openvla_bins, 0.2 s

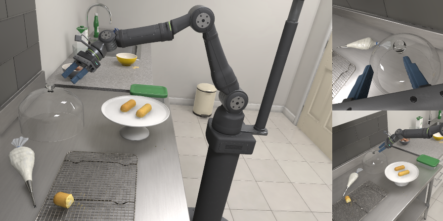R -383 -132 1071, -62 73 -29, -72 -37 59, 62. Camera 613, 11 -89 -44

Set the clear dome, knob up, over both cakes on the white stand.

110 126 127 123 129 134 144
